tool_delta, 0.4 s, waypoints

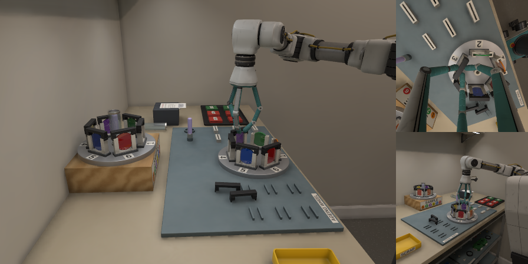R 139 317 819, 0 100 0, 54 0 -84, 15, tips 0 -16 199, 11 7 198, -10 7 198. Base. Camera 414, 0 37 93, 100 0 0

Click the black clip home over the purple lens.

R500499502501498500496t500506498i502496500m497496500 B500500500
